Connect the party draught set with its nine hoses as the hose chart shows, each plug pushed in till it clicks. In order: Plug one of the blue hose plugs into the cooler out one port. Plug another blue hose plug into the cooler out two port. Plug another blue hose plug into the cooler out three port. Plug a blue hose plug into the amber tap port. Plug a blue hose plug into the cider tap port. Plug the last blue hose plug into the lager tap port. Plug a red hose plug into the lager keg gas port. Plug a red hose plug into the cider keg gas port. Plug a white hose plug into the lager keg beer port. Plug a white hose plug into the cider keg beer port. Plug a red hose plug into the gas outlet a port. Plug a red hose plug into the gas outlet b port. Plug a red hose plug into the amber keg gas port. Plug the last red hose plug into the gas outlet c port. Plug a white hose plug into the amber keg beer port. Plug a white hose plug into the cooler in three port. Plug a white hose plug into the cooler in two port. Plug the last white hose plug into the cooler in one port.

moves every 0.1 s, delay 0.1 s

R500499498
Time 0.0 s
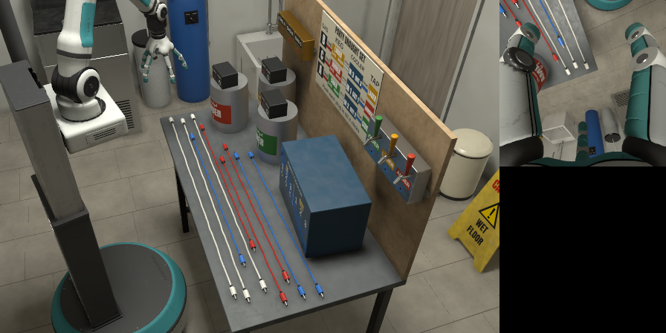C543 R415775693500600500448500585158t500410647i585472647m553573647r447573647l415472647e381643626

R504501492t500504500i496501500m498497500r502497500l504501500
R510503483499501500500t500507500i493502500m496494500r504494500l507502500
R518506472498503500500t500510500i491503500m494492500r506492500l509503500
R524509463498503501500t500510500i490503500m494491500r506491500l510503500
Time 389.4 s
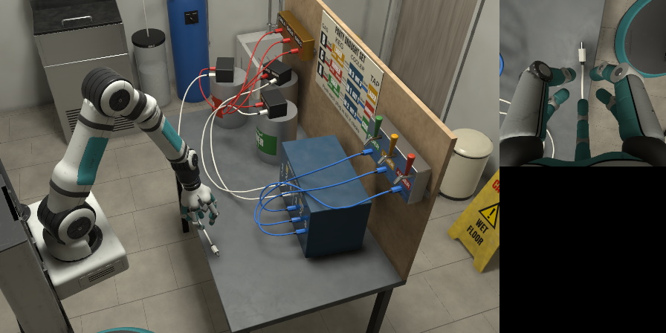C543 R463828538519597487417523552042t500471646i528491647m517523647r483524647l472491647e415678511

R514520488506522504500
R512524490505522504500
R509527492505520504500
R505527495504517503500
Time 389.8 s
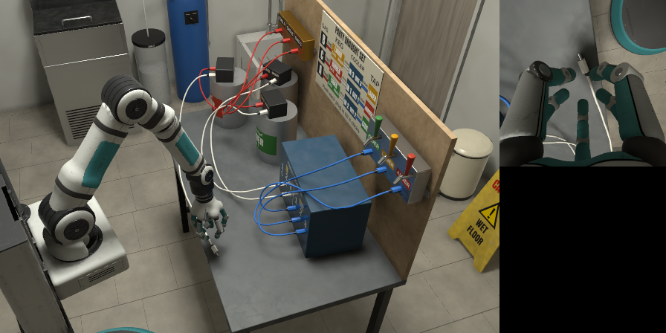C543 R469837534509599491438513578042t500471646i528491647m517523647r483524647l472491647e425685511

R502523497502513503500
R500513499501507502500
hold
R499499499
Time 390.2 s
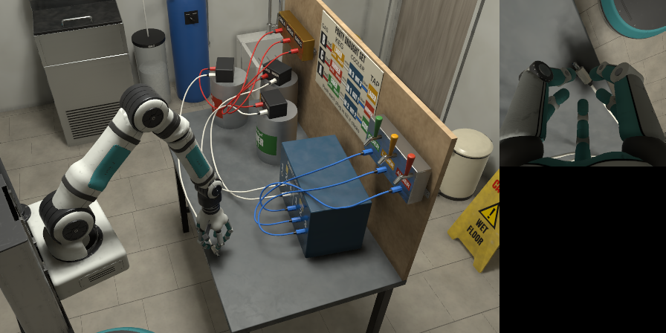C543 R470847533503600493454507589042t500471646i528491647m517523647r483524647l472491647e433692513

hold
hold
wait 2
R499500499
hold
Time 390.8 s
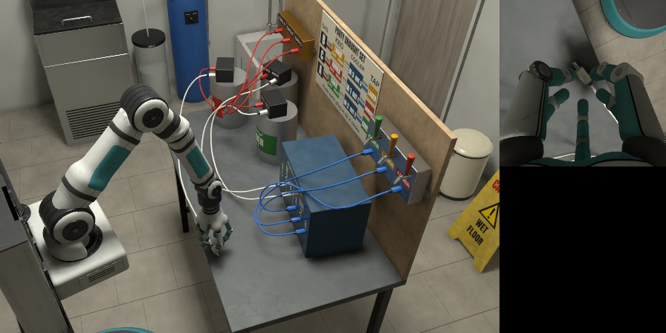C543 R470847533503600493454507589042t500471646i528491647m517523647r483524647l472491647e433692513

hold
hold
R500510498501501500500
R501520498501502500500
R501521498
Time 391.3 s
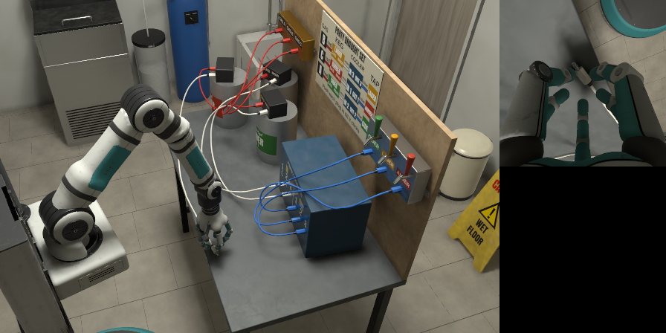C543 R470849533503600494455507589042t500471646i528491647m517523647r483524647l472491647e434693514

R500516499i498501500m498498500r501498500l502501500
R500511498t500504501i495502500m497496500r503496500l505502500
R501507497500500499500r503496500
R501503497499500499500t500501500i498501499m498498499r501498499l503501499
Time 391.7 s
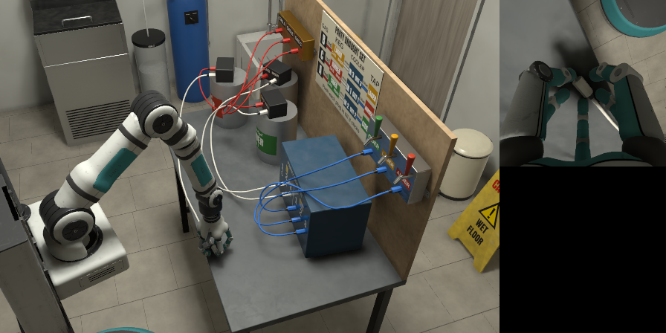C543 R470857533503600494456507589039t500472646i526491647m516522647r484522647l474492647e438699516

R499501499497500498500t500501499i497501499m498497499r501497499l503501499
R498499501492500496500t500501499m498497499r502497499l503501499
R497498501487500494500
R498497502485500492500
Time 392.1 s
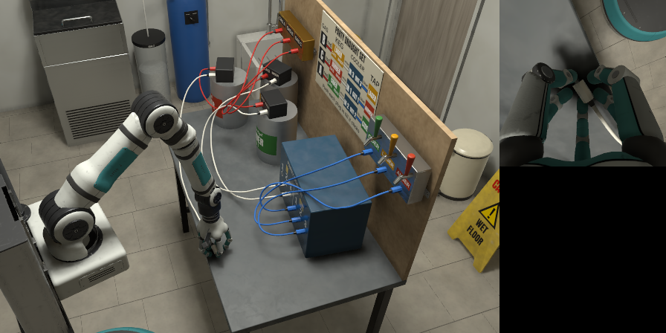C543 R470858532506599488456514589033t500474646i523493646m514519647r485519646l478493646e437700519

R499496502484500491500
R499495503484500491500
R498496503484500492500r501500500
R498496503484500492500
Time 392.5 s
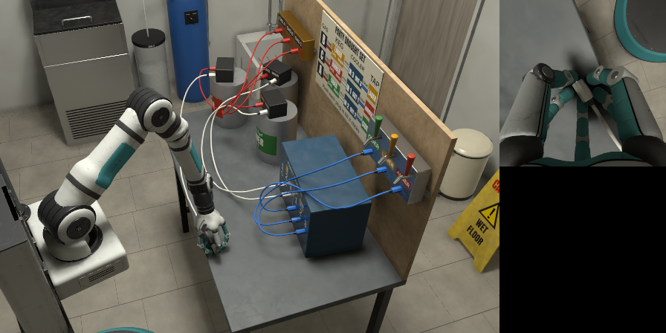C543 R470856533518592465459539582031t500475646i522493646m514518646r486518646l479493646e432704529

R498497502484500492500
R498497502484500491500
R498496502484500491500
R497496503484500492500
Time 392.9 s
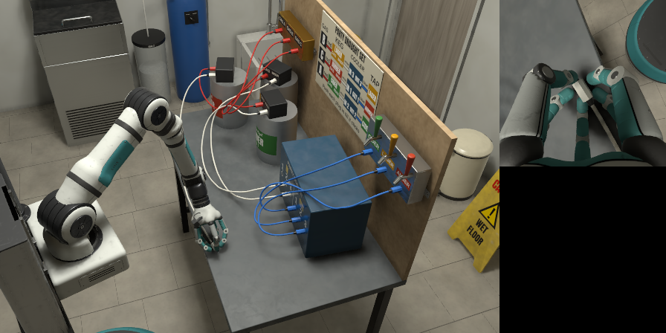C543 R470855534528578444465563570031t500475646i522493646m514518646r486518646l479493646e428711539

R497497502485500492500
R498498501490500495500
hold
hold
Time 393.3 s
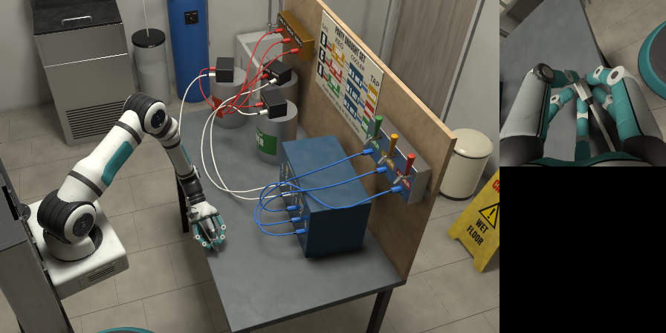C543 R469853535536561429473579555031t500475646i522493646m514518646r486518646l479493646e425720546

hold
R500499499
Rt500502499i498501499m497498498r502498498l502501499
Rt500509496i488504494m492489493r508489493l512504494
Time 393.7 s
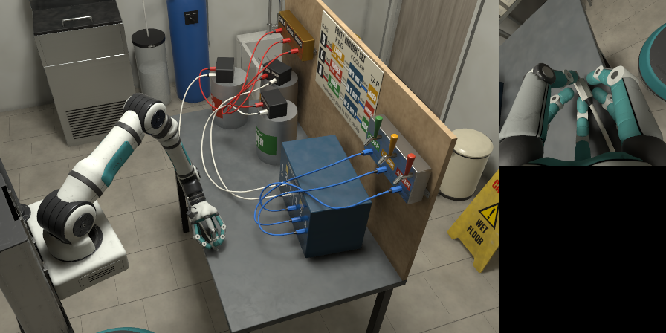C543 R469853535536561429473579555031t500475646i522493646m514518646r486518646l479493646e425721546

R500498499t500517492i478507487m485481486r514481486l522507487
R500497499t500521488i472509481m482476480r518476480l527509480
R500497499m482480481l524508482
R500495498i477508483r517481482l524508481
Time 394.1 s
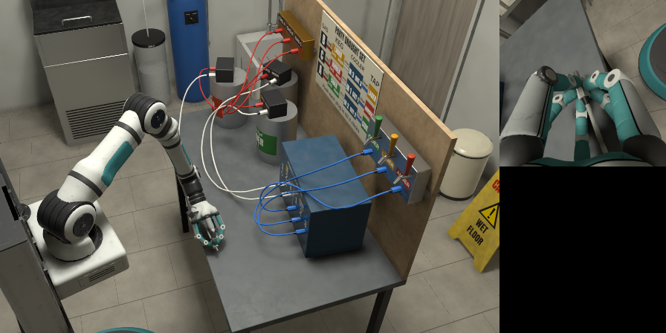C543 R469852535536561429473579555016t500483643i513496642m511511643r489511642l486495643e425720546

R499492499t500516490i477508482m482480481r518481482l525509480
R499483500500497499500t500516489i476508481m481480480r519481481l526509479
R499474503500492499500t500517489i475508480m480479479r519480480
R498472514500486499500t500518488i474508479m480479478r520480479l527509477
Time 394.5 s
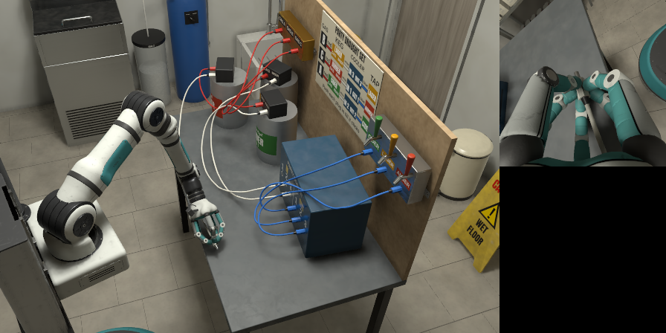C543 R469849535537561430472579554015t500484642i513496642m510510642r489511642l487495642e424717545

R497476525500481498500i473509478m479478477r521479478l528510476
R497483532500479498500t500519487i473509477m479478476l529510475
R497488534499478498500i472509476m478477475r522478476
R498492534499478499500t500520486i471509475m477477474r522477476l530510474
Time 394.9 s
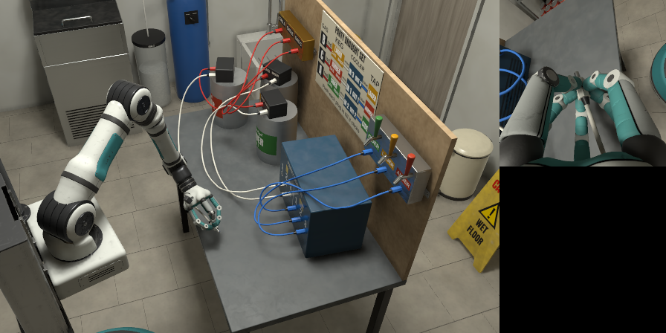C543 R469838546555560442461580545014t500484642i513496642m510510642r489511642l487496642e415708545

R498495534499478499500
R500496536499478498500
R502496538499478498500
R507496540500478498500
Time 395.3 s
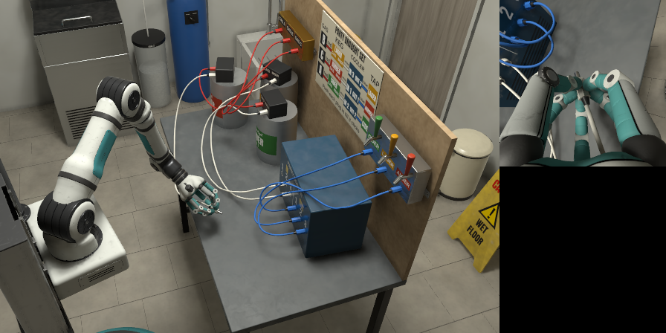C543 R469836562573557462450582528014t500484642i513496642m510510642r490511642l487496642e408707548

R514496540501479497500
R526497540501479497500r523478476
R537497538500480496500
R546497531500482495500
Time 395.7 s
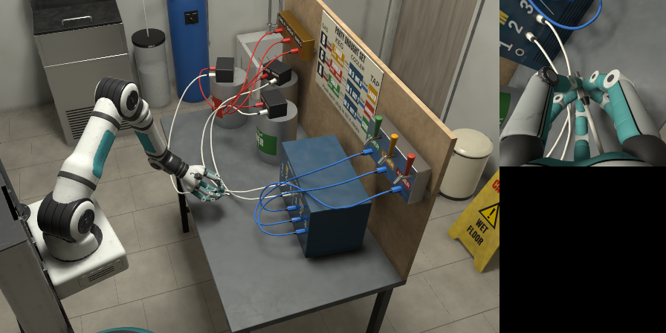C543 R476835581583554487447584511014t500484642i513496642m510510642r490511642l487496642e408708549

R551498524500484495500
R553499519500486495500m476477473r523478475
R552499516500488495500
R547499513500490495500
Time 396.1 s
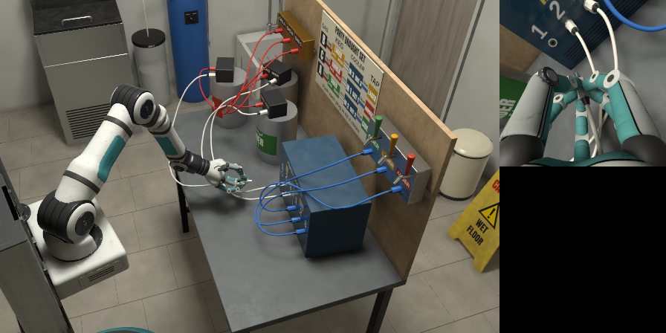C543 R497834594587548507452588498014t500484642i513496642m510510642r490511642l487496642e419714547

R540498510500493495500
R532499506501495495500
R526499503501496496500i471509474m475478473r524479475l530510473
R515498501t500521485i470510475m479474473r521474474l531510473
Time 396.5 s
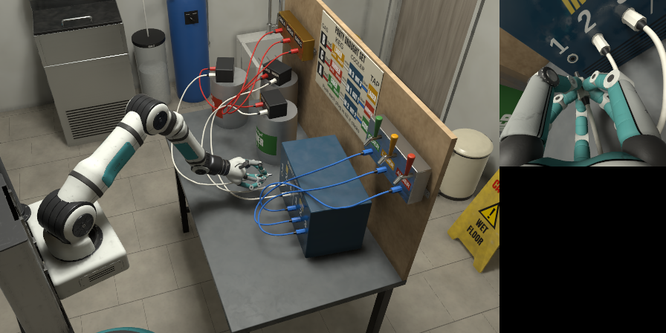C543 R515834600589542517459591492014t500484642i513496642m510510642r490511642l487496642e428721545

R505498499
R500499498
hold
hold
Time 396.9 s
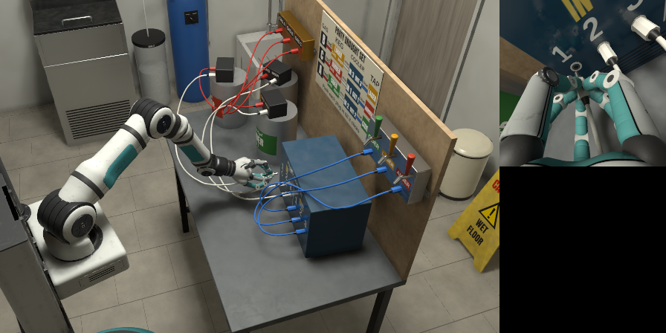C543 R519834601589540519460591492014t500484642i513496642m510510642r489510642l487496642e429723544

hold
hold
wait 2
R502499500499500503500
R505499501498499506500
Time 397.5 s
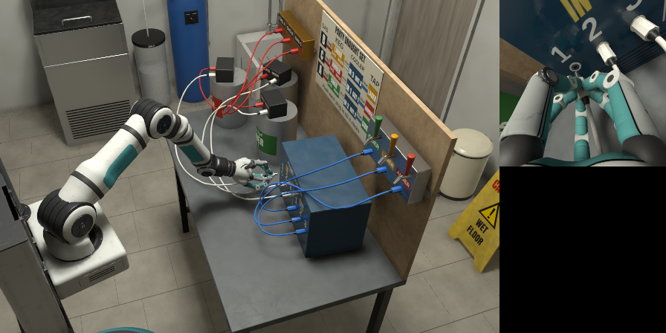C543 R519834601589540519460591492014t500484642i513496642m510510642r489510642l487496642e430723544

R506498501498499506500
R506498500498500506500
R506498500499500504500
R506498500
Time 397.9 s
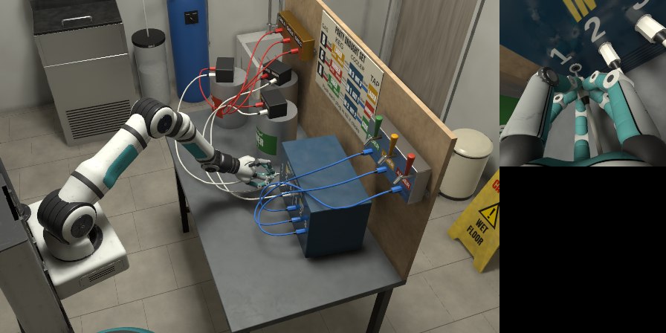C543 R521834601585549518453587489014t500484642i513496642m510510642r489510642l487496642e431721543

R506499500
R507499501
R509499501
R511499501
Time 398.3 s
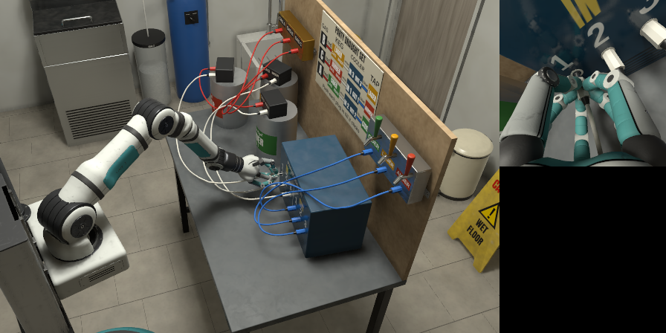C543 R524834602585550518452587488014t500484642i513496642m510510642r489510642l487496642e432722542

R514499502
R514499502
R513500502
hold
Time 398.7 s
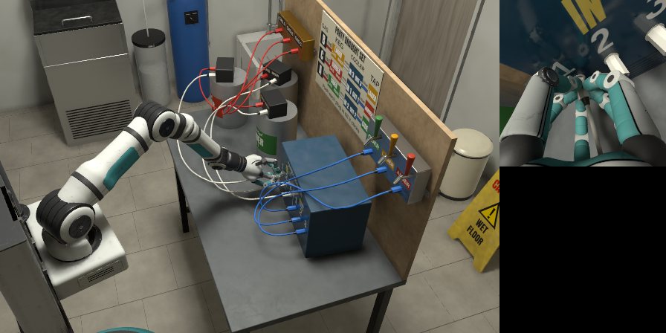C543 R527834603585550518452587488014t500485642i513496642m510510642r489510642l487496642e433724542

R505500501
R501499500
R499499499
R497499498
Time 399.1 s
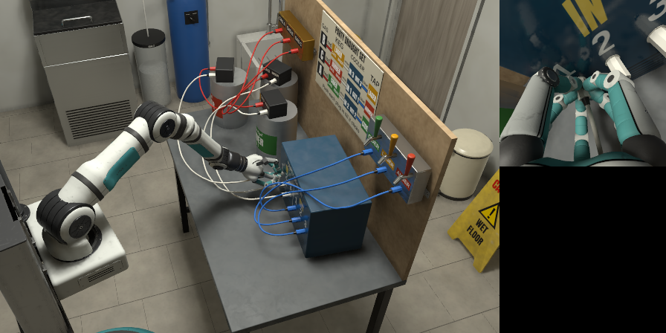C543 R527834603585550518452587488014t500485642i513496642m510510642r489510642l487496642e433724542

hold
hold
R499499499t500516489i476508482m483480481r517480481l525508481
R500499499t500506497i491503495m493492495r506493495l509503495
R498499498t500499500i500500501m499500500r500500501l500500501
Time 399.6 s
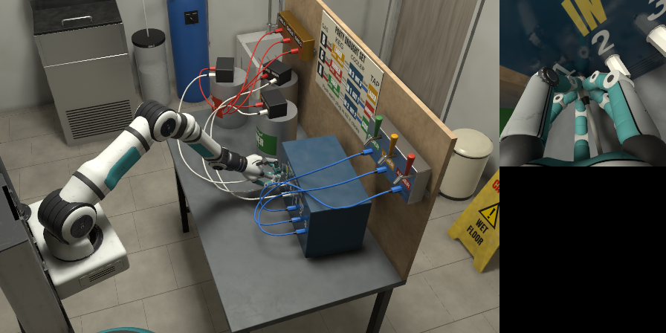C543 R527834603585549518452587488014t500485642i513496642m511510642r489510642l487496642e433724542

R496499498i501500500m500501500r500501500l499500500
R492499497t500500499r500500499
R488499496t500500499i500500499m500500499r500500499
R484497496t500498499i502500499m501502499r499502499l498500499
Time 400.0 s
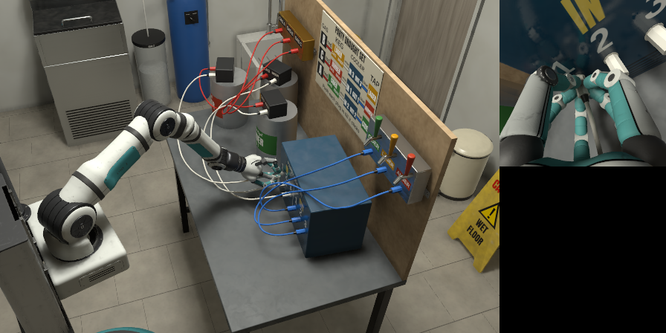C543 R526834602585550518452587488018t500482643i515495643m512512644r488511644l485495644e432723542

R482495495t500496500i503499499m502503500r498503500l497499499
R479487494i505498500m503505501r497505501l494498500
R475479493t500495503i508497503m503507503r497507503l492497503
R470469491498501501500t500494503i508497504m503508503r497508503l492497503
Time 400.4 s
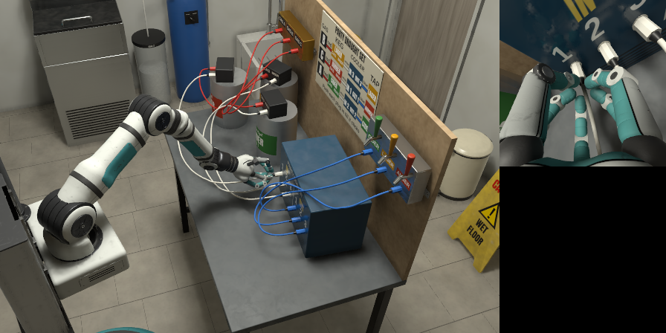C543 R518832601585550518452587488024t500479642i518494642m513514643r486514643l482494643e429717542

R467462489496502503500t500494503i507498503r498507502l494498503
R468458488494503506500m502505502r499505502l496499502
R471459488492503509500i503499501r499503501l497499501
R474461489493503512500t500499501
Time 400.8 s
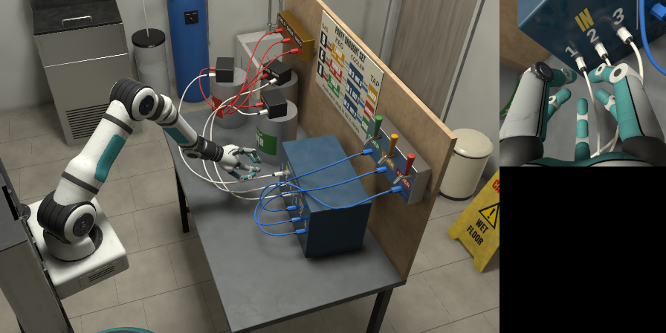C543 R504817597583554514448584485038t500473646i526492646m516521646r484522646l475492646e419700537

R475462490495503514500t500497501i503499501m501502500r498502500l497499500
R476462490497502515500t500494500i506498500m503505500r497505500l494498500
R477463489499501515500t500491500i508497500m505507500r495507500l492497500
R478464489502499513500t500489500i510497500m507509500r494509500l490497500
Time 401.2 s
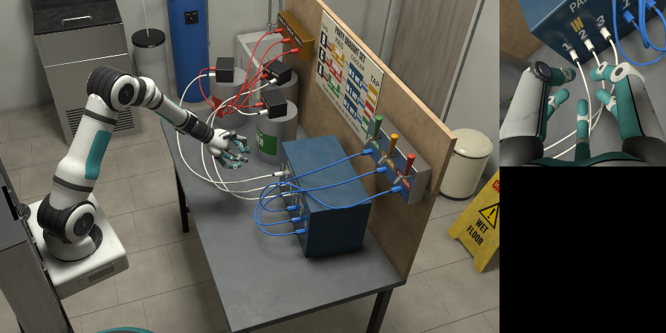C543 R492801592571570507432571481044t500470647i529491646m517524647r482524646l471490646e410685526

R480466490503498512500t500489500i511496500m507510500r493510500l489497500
R483472491503498509500t500489500i512496500m507510500r493510500l488496500
R487479494503498506500t500489500i512496500m507510500r493510500l488496500
R493488496502499504500t500488500i512496500m507510500r493510500l488496500
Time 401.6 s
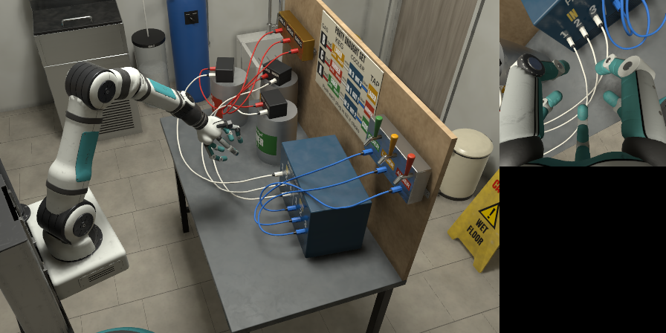C543 R483787588559580511422560482070t500456647i541487646m525535647r475535647l459487646e403675513

Rt500488500i512497500m507510500r493510500l488496500
Rt500488500i512496500m507510500r493510500l488496500
Rt500489500i512496500m507510500r493510500l488496500
Rt500489500i511496500m507510500r493510500l489496500
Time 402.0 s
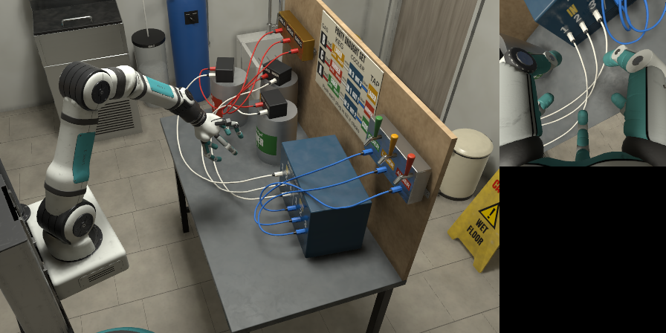C543 R481785588556582513420557482099t500442647i554482647m533546647r467546647l446482647e401673511

Rt500489500i511496500m507510500r493510500l489496500
Rt500489500i511497500m507510500r493510500l489497500
Rt500488500i511497500m507510500r493510500l489497500
Rt500487500i511497500m507509500r493509500l489497500
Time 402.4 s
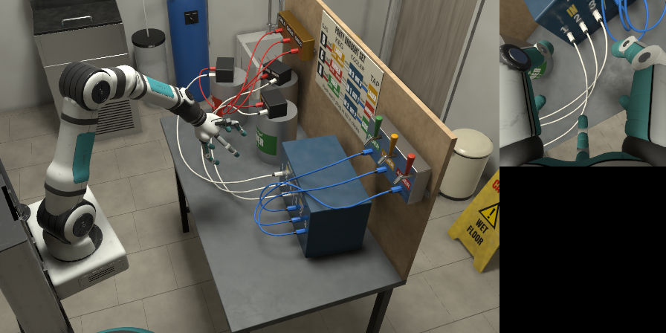C543 R481785588556582513420557482127t500428647i568478647m542558647r458558647l432478647e401673511

Rt500489500i511496500m507509500r493509500l489496500
Rt500492501i511496500m507509500r493509500l489496500
Rt500493500
Rt500496500
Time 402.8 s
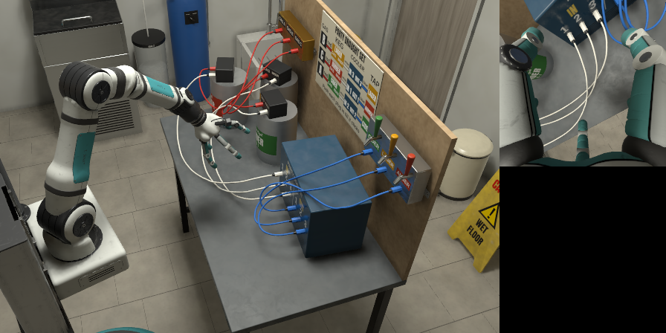C543 R481785588556582513420557482156t500414647i582473647m551570647r449570647l418473647e401673511

hold
hold
hold
R500498498
hold
